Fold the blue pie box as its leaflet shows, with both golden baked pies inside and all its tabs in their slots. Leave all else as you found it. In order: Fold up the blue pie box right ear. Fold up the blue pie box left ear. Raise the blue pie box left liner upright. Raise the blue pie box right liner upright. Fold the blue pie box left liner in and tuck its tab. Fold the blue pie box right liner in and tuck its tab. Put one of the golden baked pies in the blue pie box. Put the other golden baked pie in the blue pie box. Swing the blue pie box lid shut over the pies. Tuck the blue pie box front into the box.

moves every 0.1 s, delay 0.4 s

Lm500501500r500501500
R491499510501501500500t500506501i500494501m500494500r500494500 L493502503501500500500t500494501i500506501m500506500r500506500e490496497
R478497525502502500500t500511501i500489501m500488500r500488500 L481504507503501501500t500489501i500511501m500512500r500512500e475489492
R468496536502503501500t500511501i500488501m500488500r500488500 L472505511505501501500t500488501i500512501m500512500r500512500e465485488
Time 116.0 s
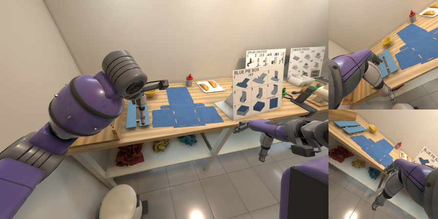C541 R577590306500600500476500597096t515488623i521606624m504606625r487607622e607582225 L477573331500600500524500403096t515512623i521394624m504394625r487393622e424563279

R465496540503503501500t500512500i500488500m500488500r500488500 L470506512506502501500t500487500i500512500m500512500r500512500e467490485
R465496540504503501500t500512500i500489500m500488500r500488500 L471506511505502501500t500488500i500511500m500512500r500512500
R466495539504503501500t500512500i500489500m500488500r500488500e502481553 L472506511505501501500t500488500i500511500m500512500r500512500
R465496535504503501500t500512500i500489500m500488500r500488500e493489550 L472506512506501500500t500488500i500511500m500512500r500512500
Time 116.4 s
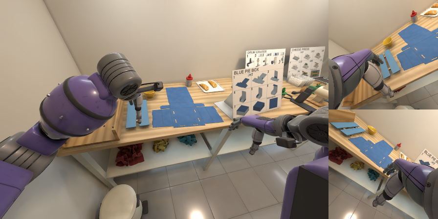C541 R569590315500600502478498598082t515498624i521595626m504596625r488596622e611579236 L470574334499600504523504403082t515502624i521405626m504405625r488404622e416559277

R460497533505501501500t500511500i500489500m500488500r500488500e483501547 L470507512506501501500t500489500i500511500m500512500r500512500
R458498530506500502500t500510500i500488500m500488500r500488500e473513542 L471506511505501501500t500490500i500512500m500512500r500512500e484507482
R456497530507500502500t500509500i500487500m500488500r500488500 L471506511505501501500t500491500i500513500m500512500r500512500e486508482
R455497529507500502500t500509500i500491500m500489500 L472506511505502501500t500491500i500511500m500511500r500507500
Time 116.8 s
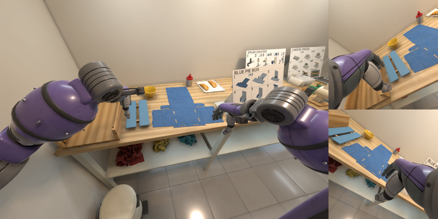C541 R555588331499600506483494598053t515512624i521581626m504581625r488581622e612571259 L458576339498599512521512403053t515487624i521419626m504420625r488419622e406560269

R455497528506500501500t500510500i500493500m500495500r500494500 L471506511506501501500t500491500m500505500r500505500
R456498528506500501500t500502499i500496499 L471507511506501501500t500497499i500504499r500504500
R457498528506499501500t501512496i500491497m500495498r500498500 L472506511506501501500t501488496i500509497m500505498r500503500
R456498528507499502500t500503500i500499500m500498500 L478504509504501501500t500499500i500501500m500501500
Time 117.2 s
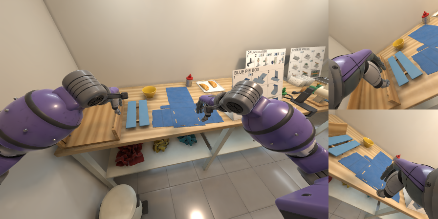C541 R537587344498599515484485598026t515524625i521566626m504566626r488566622e598578276 L446579344496598519518519404025t515475625i521435626m504435626r488434622e400562262

R457498528507500502500t500507499i500497499m500498499 L488503504502501500500t500494499i500503499m500502499
R468498521505500501500t501511497i500494498m500497499 L496501501t501490497i500505498m500503499
R485499510t500498500i500501500m500501500 Lt500502500i500498500m500500501
Rt499494502i500505502m500502501 Lt499506502i500494502m500498501
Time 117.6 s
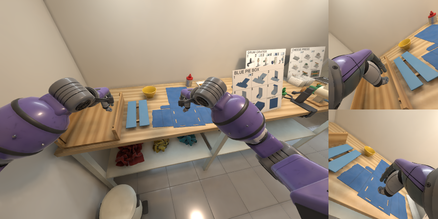C541 R519586356496597523483477596010t516534622i521558624m504561625r488563622e581582288 L435581348495596526517527405010t516466622i521442624m504439624r488437622e395563256

Lt499508503
hold
hold
hold
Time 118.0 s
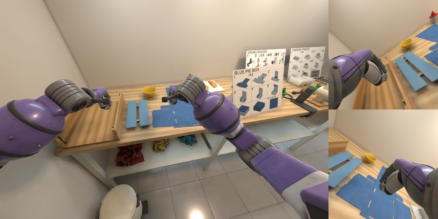C541 R510585362496596527484473595010t515535623i521559624m504561625r488563622e573583291 L434582349496596527516527405011t515466623i521441624m504439625r488437622e395563255

B501497499
B504492499
B506486498
B509481497
B511477495
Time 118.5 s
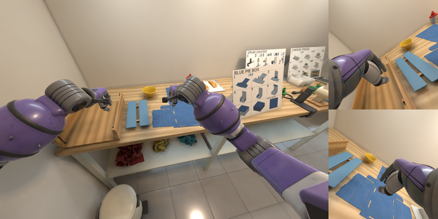C541 R510585362495596527484473595015t515531624i521562626m504562625r488563622e573583291 L434582349496596527516527405016t515469624i521438625m504438625r488437622e395563255

B513473494
B514469494
B515466494
B516464494
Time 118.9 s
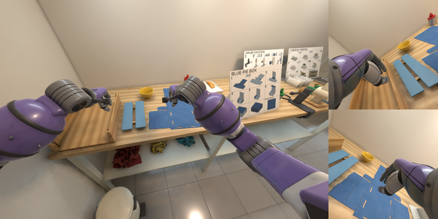C541 R510585362495596527484473595015t515531624i521562626m504562625r488563622e573583291 L434582349496596527516527405016t515469624i521438625m504438625r488437622e395563255

B517463493
B517462493
B517463493
B517463493
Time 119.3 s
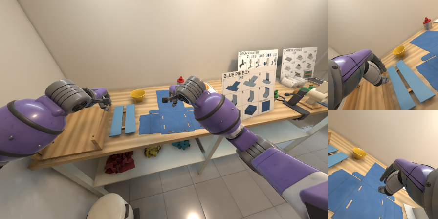C541 R510585362495596527484473595015t515531624i521562626m504562625r488563622e573583291 L434582349496596527516527405016t515469624i521438625m504438625r488437622e395563255

B516465493
B515467494
B513471495
B511475495
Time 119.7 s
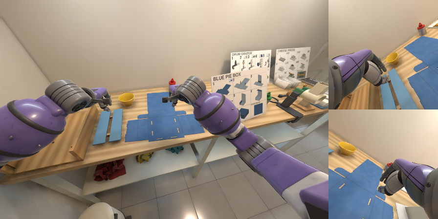C541 R510585362495596527484473595015t515531624i521562626m504562625r488563622e573583291 L434582349496596527516527405016t515469624i521438625m504438625r488437622e395563255

B509479496
B508483497
B506488498
B503494499
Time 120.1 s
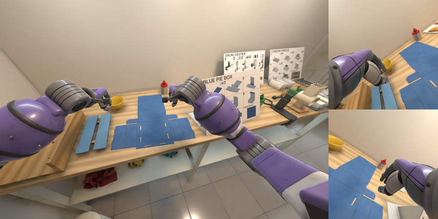C541 R510585362495596527484473595015t515531624i521562626m504562625r488563622e573583291 L434582349495596527516527405016t515469624i521438625m504438625r488437622e395563255

hold
hold
hold
hold
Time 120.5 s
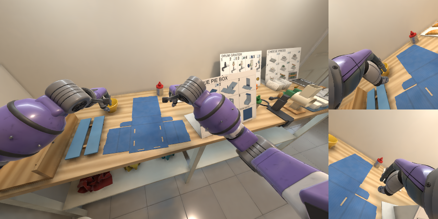C541 R510586362495596527484473595015t515531624i521562626m504562625r488563622e573583291 L434582349495596527516527405016t515469624i521438625m504438625r488437622e394563255

hold
R503516507501500500500 L498519506501500500500
R506533514 L497538512
R509542518501500500500 L497548516501500501500
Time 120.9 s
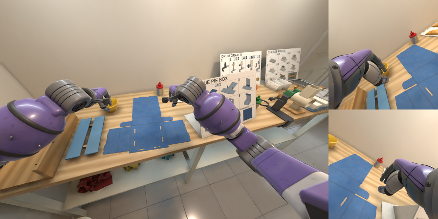C541 R510585362495596527484473595015t515531624i521562626m504562625r488563622e573583291 L434582349496596527516527405016t515469624i521438625m504438625r488437622e395563255

R509540518502500501500 L497545516502500501500
R508539516502500501500 L497545515502500500500
R507537515502500500500 L496542513502500500500e510514500
R505531511 L497535510e509510501
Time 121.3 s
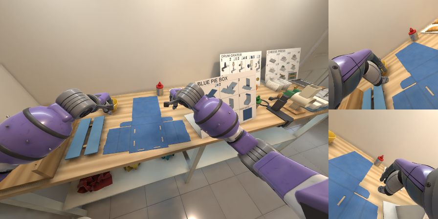C541 R513596367496596528484472595015t515531624i521562626m504562625r488563622e575586288 L433594353495596528516528405016t515469624i521438625m504438625r488437622e397568254

R502523507 L497525507e507508500
R500519505 L498519505e506507500
R500520504 L498518503e505506500
R500512502 L499511502e503504500
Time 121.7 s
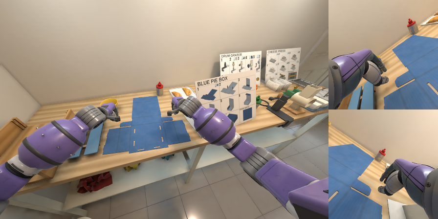C541 R515610373495595530484470594015t515531624i521562626m504562625r488563622e575588284 L432610358495595529516530406016t515469624i521438625m504438625r488437622e401574254

Le501502500
R500500500
hold
hold
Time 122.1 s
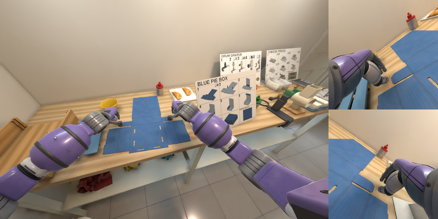C541 R516618375495595530484470594015t515531624i521562626m504562625r488563622e574590283 L431618360495595530516530406016t515469624i521438625m504438625r488437622e404577255

hold
R500502500 L500503500
R500506501 L500507501
R499508501 L502509501
R497506500 L503506501
R496503499 L504504501
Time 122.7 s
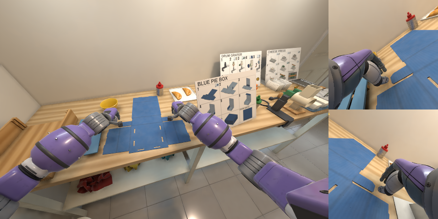C541 R516619375495595530484469594015t515531624i521562626m504562625r488563622e573591283 L431618360495595530516530406016t515469624i521438625m504438625r488437622e404577255

R495502499 L505502501
R496502499 L504502500
R498501500
hold
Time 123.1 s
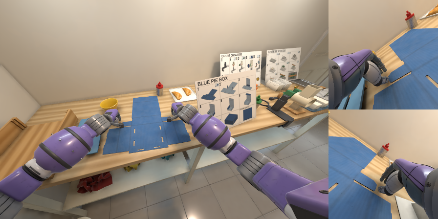C541 R515621375495595530484469594015t515531624i521562626m504562625r488563622e572591282 L432621361495595530516530406016t515469624i521438625m504438625r488437622e406578255

hold
R499498500t501500500 L501499500501500500500
R498496500500500501500 L501497500t501502501
R498492500 L500493500
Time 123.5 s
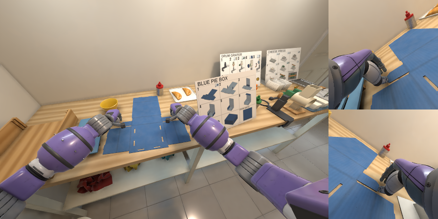C541 R513622375495595530484469594015t514532624i521562626m504562625r488563622e571592282 L433621361495595530516530406015t514467624i521438625m504438625r488437622e406579255

R498489499 L500489501
R497484499500499501500 L503484501t500499500
R494481499500498502500 L507481501500502498500
R489479499500496504500 L512478502501504495500
R484479498499495507500 L516478503501505493500
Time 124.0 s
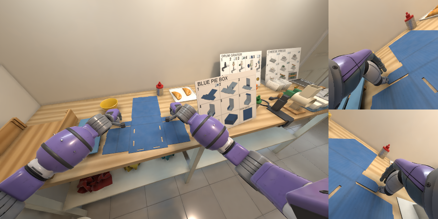C541 R513619375494595530484469594015t515532624i521562626m504562625r488563622e571591283 L433619361495595531516531406017t515469625i521438625m504438625r488437622e406578255

R479481497498494509500 L521481504501506491500
R475486496497493510500 L525486505501507490500
R472492496497492509500 L527492506501508490500e504496508
R470498496497492509500 L528499506500508490500
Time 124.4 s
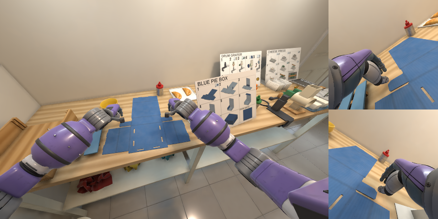C541 R508610374487595529481469593015t515532624i521562626m504562625r488563622e571590285 L438610362502595532514531406016t515468625i521438625m504438625r488437622e404576257

R472507496497492509500 L528507506500508491500
R473514496497492508500 L527514506500508492500
R478519497498493506500 L523519505500506493500
R482521498498495505500 L517521504500504495500
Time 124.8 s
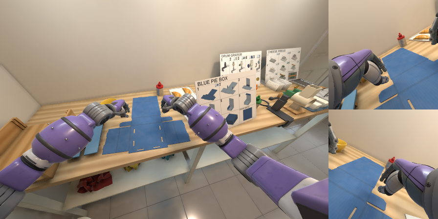C541 R496606372472593523475470592015t515532624i521562626m504562625r488563622e568589287 L450607364519593532508531405016t515468625i521438625m504438625r488437622e406574260

R486522498 L513522502500503497500
R490519498 L510519501
R495512499 L505512500
R499504500
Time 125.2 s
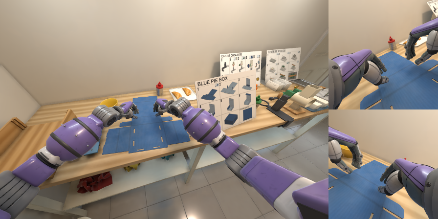C541 R486614370461591516469471590015t515532624i521562626m504562625r488563622e563591287 L460614366531591529502530405016t515468625i521438625m504438625r488437622e411577262

R500500500 L500500500
hold
R502499500 L498500500500499501500
R513495503502504496500 L485496499500496505500
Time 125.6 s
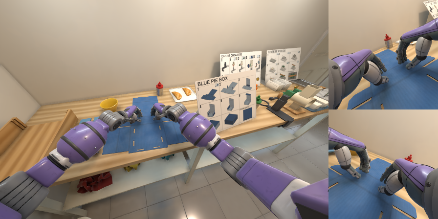C541 R483619370460590516469471590015t515532624i521562626m504562625r488563622e561592286 L463619366532590529501530405016t515468625i521438625m504438625r488437622e414579262

R526492506504507491500e511498499 L472492497500493509500
R533492507504509489500e513497499 L465491495500491511500
R534494507504510489500e512498498 L464494494500491512500
R535499506503510489500 L464498494500491512500
R535502505502509489500 L464502494499490511500e491497494
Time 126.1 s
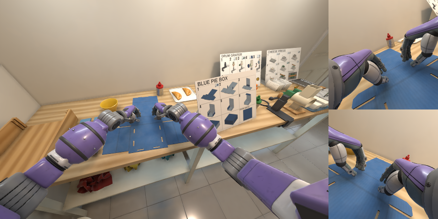C541 R488617371466592520471470591015t515532624i521562626m504562625r488563622e563592285 L457617366525592530504530405016t515468625i521438625m504438625r488437622e412579261

R534504505502509490500 L467504494499491510500
R529505505502508492500 L471505495499493509500
R522509503501505495500 L478509496499495506500
R514509502 L486509498
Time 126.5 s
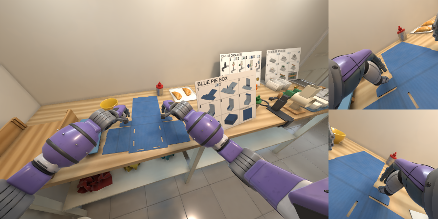C541 R502616374482595527479469593015t515532624i521562626m504562625r488563622e567591285 L443616364507594532511531406016t515468625i521438625m504438625r488437622e409579258

R508507502500500499500 L493507499
L497502500
hold
hold
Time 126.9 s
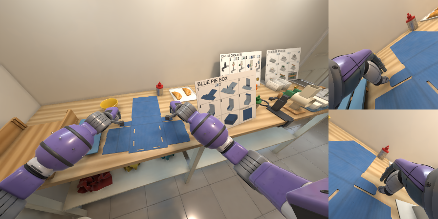C541 R514619376494595530484469594015t515532624i521562626m504562625r488563622e571592282 L431620362494595531516531406016t515468625i521438625m504438625r488437622e406579255

hold
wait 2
R499500499
hold
hold
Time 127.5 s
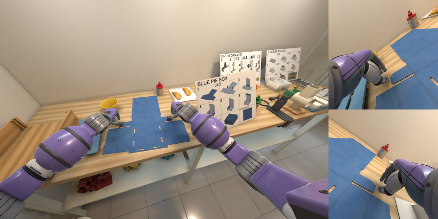C541 R515620376494595530484469594015t515532624i521562626m504562625r488563622e571592282 L430620362494595531516531406016t515468625i521438625m504438625r488437622e406579255

hold
R500501501 L500501500
R499503502 L500503501
R498504502 L499505502
R498504502 L499505502
R498503501 L500504501
R498502500 L502502500
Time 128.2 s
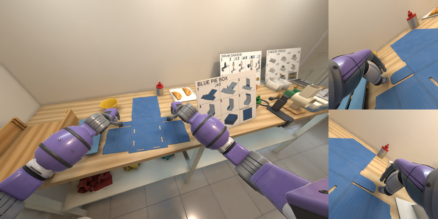C541 R514620376494595530484469594015t515532624i521562626m504562625r488563622e571592282 L430620362494595531516531406016t515468625i521438625m504438625r488437622e406579255

R497501499 L503501500
R497502499 L503501501
R497502500 L503502501
R497502500 L503502501
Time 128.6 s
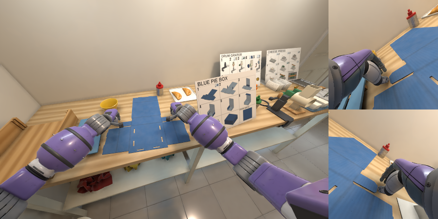C541 R513622377494595530484469594015t515532624i521562626m504562625r488563622e570592283 L430622362494595531516531406016t515468625i521438625m504438625r488437622e407579255

R497502500 L503502500t501501500
hold
Lt503502500
Rt503499501
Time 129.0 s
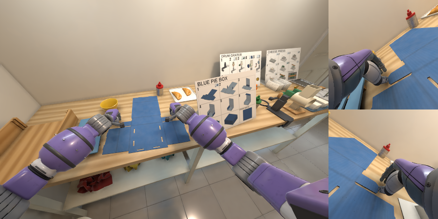C541 R512622377494595530484469594015t514532624i521562626m504562625r488563622e569592283 L431622363494595531516531406015t514468625i521438625m504438625r488437622e407580256

Lt504503500
R499501500 L501500501
R498499500t504498501 L502498501500500499500t505503501
R498496500501500500500 L502495501
R498492499t505498500 L503491501t505502501
R497487499 L504487501500501499500t506500500
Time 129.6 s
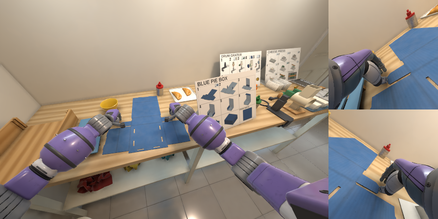C541 R512622377495595530484469594014t513532624i521562626m504562625r488563622e569592283 L431622363494595531516531406015t513468623i521438625m504438625r488437622e408580256

R494483499500499501500t506500500 L506483501500502498500
R490479498499497503500t507501500 L510479502500503496500t507499500
R485478497498496506500 L515477502501504494500t507498500
R479479496498494509500t509502500 L521478504501505492500t508498500
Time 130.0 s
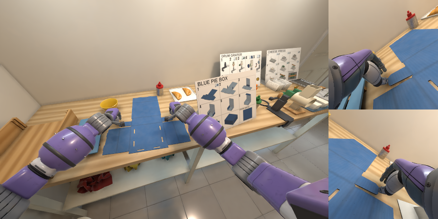C541 R512619376495595531484469594017t513530625i521562626m504562625r488563622e569592283 L432619363495595531516531406018t513471624i521438625m504438625r488437622e407579256

R474483496498493510500t510502500 L526483505501507490500t509498500
R469490496497492511500t511502500 L531490506501508488500t510498501
R467499496496492511500t511500501 L532499507500508489500t510499501
R467509496496492510500 L532509508499508490500e509502508
